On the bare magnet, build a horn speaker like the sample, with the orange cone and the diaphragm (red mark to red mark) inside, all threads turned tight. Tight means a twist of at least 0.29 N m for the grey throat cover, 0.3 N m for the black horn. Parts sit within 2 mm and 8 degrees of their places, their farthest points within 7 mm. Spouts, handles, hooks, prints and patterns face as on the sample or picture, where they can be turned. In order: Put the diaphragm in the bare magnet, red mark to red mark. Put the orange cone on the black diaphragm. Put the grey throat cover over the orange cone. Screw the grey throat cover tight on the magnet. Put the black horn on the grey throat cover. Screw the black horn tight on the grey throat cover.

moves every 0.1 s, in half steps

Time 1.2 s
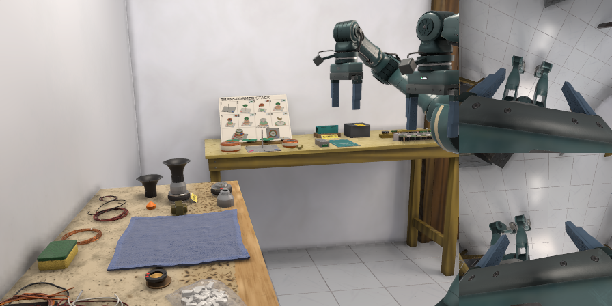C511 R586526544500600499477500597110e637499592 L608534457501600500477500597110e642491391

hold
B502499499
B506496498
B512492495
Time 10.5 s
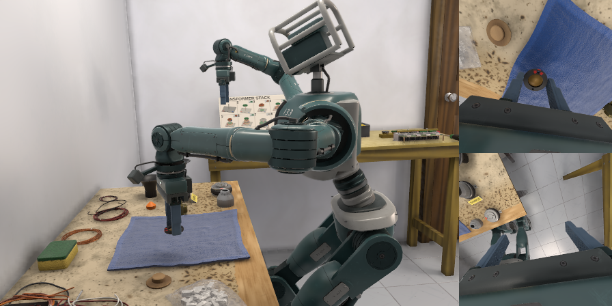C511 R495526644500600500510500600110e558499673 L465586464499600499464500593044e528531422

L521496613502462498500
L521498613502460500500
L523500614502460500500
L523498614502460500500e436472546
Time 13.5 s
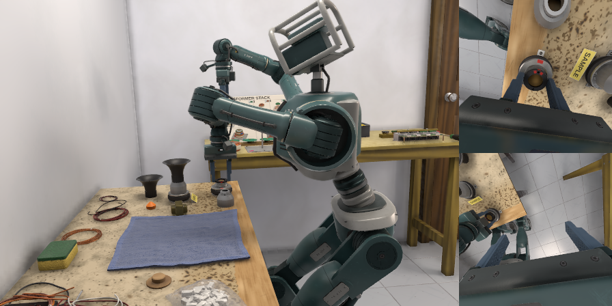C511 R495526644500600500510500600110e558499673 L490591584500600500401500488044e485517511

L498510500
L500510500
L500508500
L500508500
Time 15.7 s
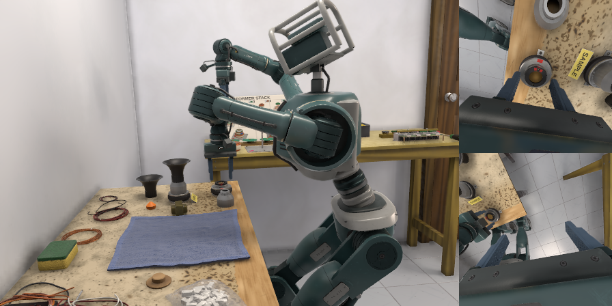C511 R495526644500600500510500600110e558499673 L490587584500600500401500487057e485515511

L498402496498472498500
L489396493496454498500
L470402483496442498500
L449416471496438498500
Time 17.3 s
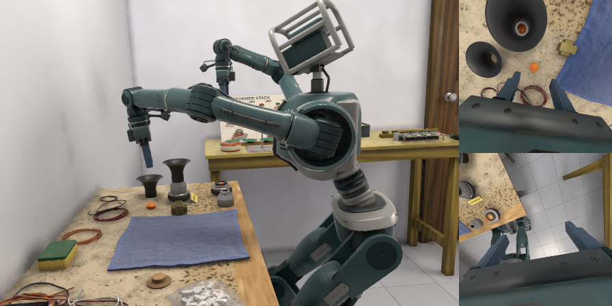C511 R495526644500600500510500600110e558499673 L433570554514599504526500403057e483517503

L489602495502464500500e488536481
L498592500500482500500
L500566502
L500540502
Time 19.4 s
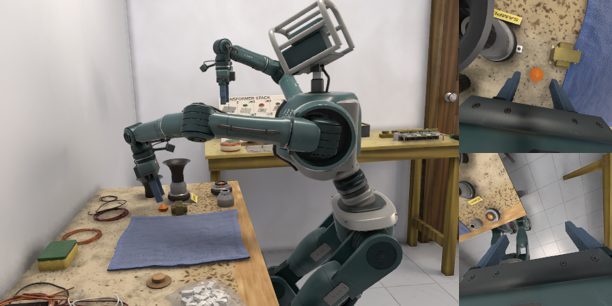C511 R495526644500600500510500600110e558499673 L442594548528596503509500400057e480527495

L510530495
L504540498
L502538498
L500524500
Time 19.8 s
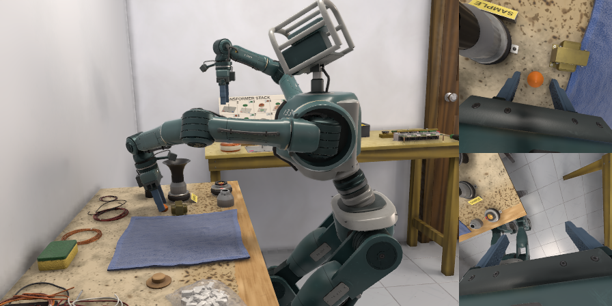C511 R495526644500600500510500600110e558499673 L444601547528596502509500400057e480530493

L500510500
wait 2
L500500500
L500500500500500500470
hold
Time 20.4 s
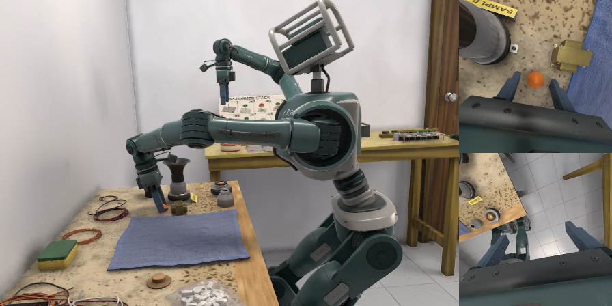C511 R495526644500600500510500600110e558499673 L444602547528596503509500400057e480531493

hold
L502500500
hold
L500500500
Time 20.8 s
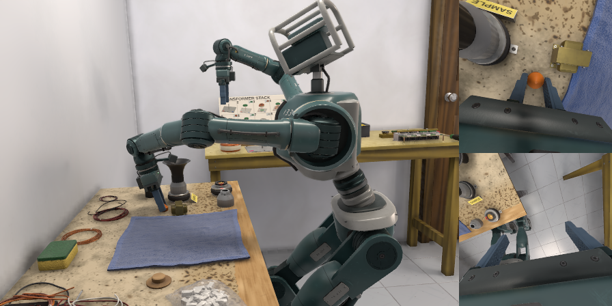C511 R495526644500600500510500600110e558499673 L444602547528596503509500400031e480531493

hold
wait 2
L500488500
L500472500
L502446500
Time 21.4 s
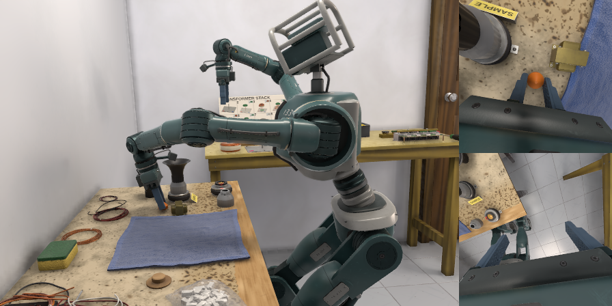C511 R495526644500600500510500600110e558499673 L444600547528596503509500400031e480530493

L510428499500502500500
L538430498500510500500
L570446499500518500500
L594470499500526500500e516456454
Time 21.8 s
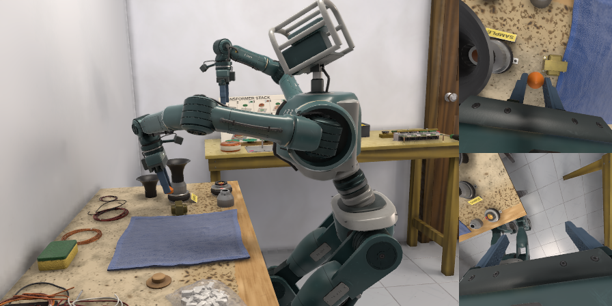C511 R495526644500600500510500600110e558499673 L451586547527596501503500400031e482521487

L606488498500532498500e514464462
L610496497500534498500
L607498504500534498500
L595496527500534500500
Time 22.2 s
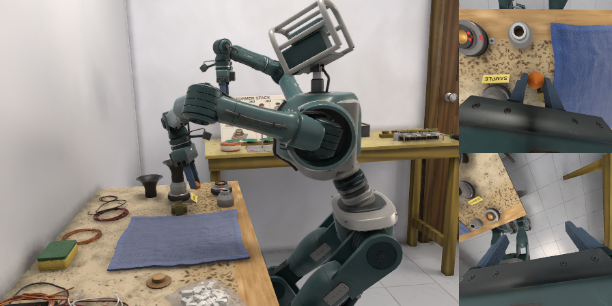C511 R495526644500600500510501600110e558499673 L474584546527596494479500402031e484514481

L578496555500534500500
L552496581500534498500
L529496598500532498500
L520496607500530500500
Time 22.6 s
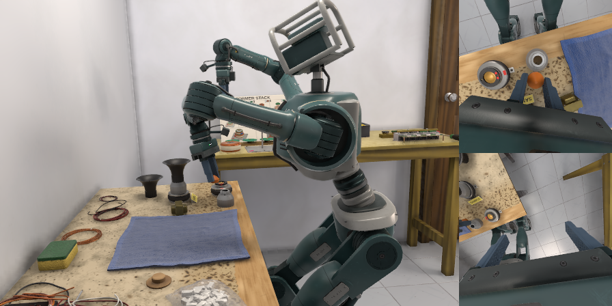C511 R495526644500600500510500600110e558499673 L485583559525596489458500409031e484514496

L518498605500524500500
L517510593502514500500
L513524577
L509530547
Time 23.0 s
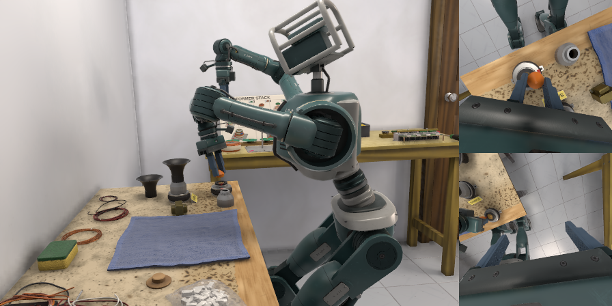C511 R495526644500600500510500600110e558499673 L489585581524596485446500416031e486518516

L502528520
L498518502
hold
hold
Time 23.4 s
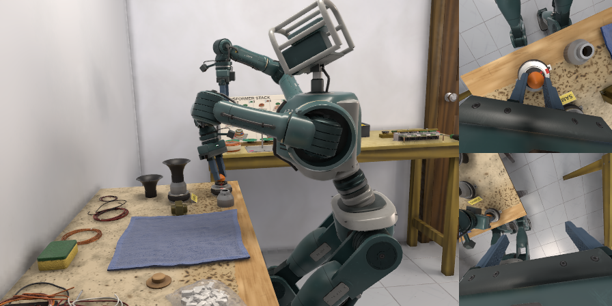C511 R495526644500600500510500600110e558499673 L490589583524596486446501416031e486520518

hold
L500500500
L502504502
L502508502
L500510502
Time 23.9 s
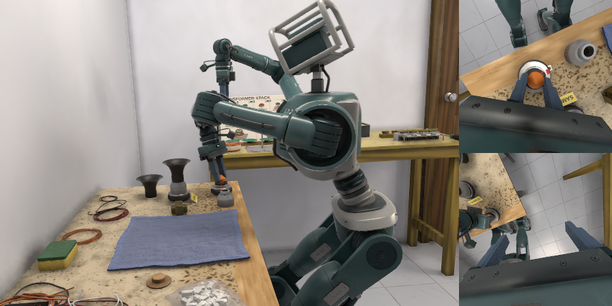C511 R495526644500600500510500600110e558499673 L490590584524596486446501416031e486521519

L500510500
L500510500
L500508500
hold
hold
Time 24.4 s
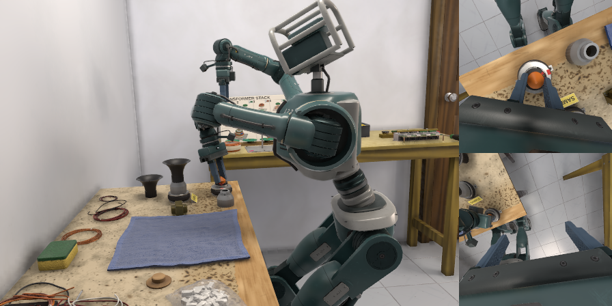C511 R495526644500600500510500600110e558499673 L490591584524596485446501416031e486522519

L500502500500500500513
hold
hold
hold
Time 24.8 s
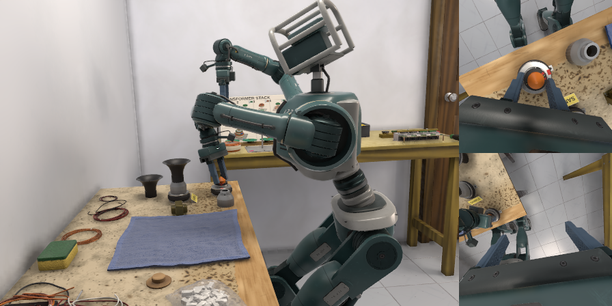C511 R495526644500600500510500600110e558499673 L490592584524596485446501416044e486522519

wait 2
L500490500500500500533
L502480498500498502500
L503464488502490504500
L505454473505478508500e500454454
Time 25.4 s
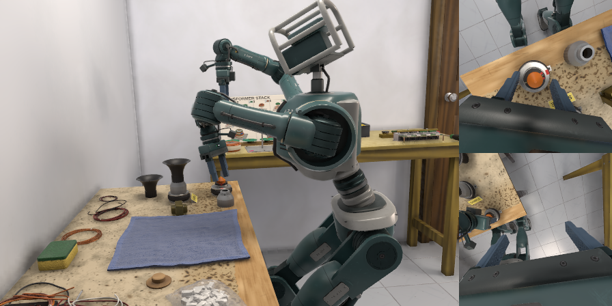C511 R495526645500600500510501600110e558499673 L490588583523596487448500414064e486519517

L505458449508460515500e503436423
L509470427508446521500
L510484415506442524500
L510496415504442522500
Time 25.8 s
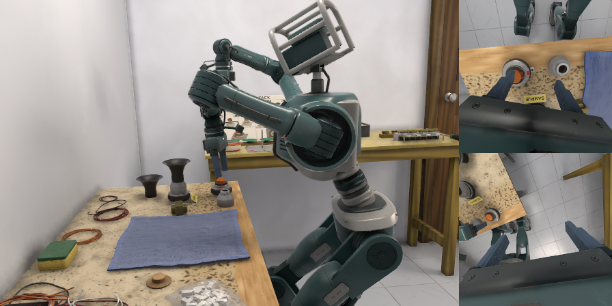C511 R495526644500600500510501600110e558500673 L492581569511599498481500402077e487505498

L511508425500450520500
L510514437499462514500
L506516459499478508500
L502516478
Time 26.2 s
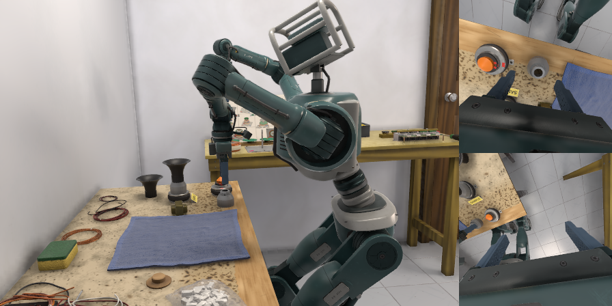C511 R495526644500600499510501600110e558500673 L493583556500600501508501400077e491498487

L501510492
hold
hold
L500510500
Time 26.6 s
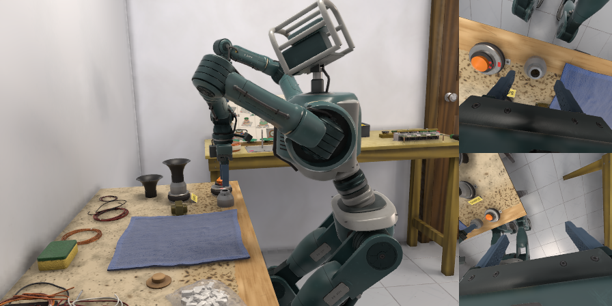C511 R495526644500600500510500600110e558500673 L494585555500600500509500400077e491499486

L500524502
L502544502
L502556500500498500500
L500562500
